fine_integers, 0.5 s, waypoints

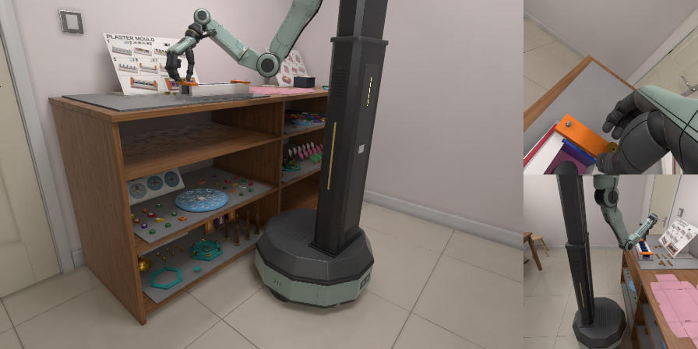R 473 402 981, 1 0 -100, 7 100 0, 32, tips 19 29 149, 31 80 149, 8 81 150, -14 49 79. Base. Camera -680 1173 1045, 62 -70 -35, -74 -67 2
47292,40195,98107,1116,31325,59,3232,1893,2929,14871,3074,8047,14942,820,8095,14973,-1374,4882,7936,0,0,0

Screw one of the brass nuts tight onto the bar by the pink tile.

48595,39281,98008,1114,31361,43,3082,1947,3148,14873,3072,8071,14932,815,8100,14979,-1373,4881,7903,-6,0,9
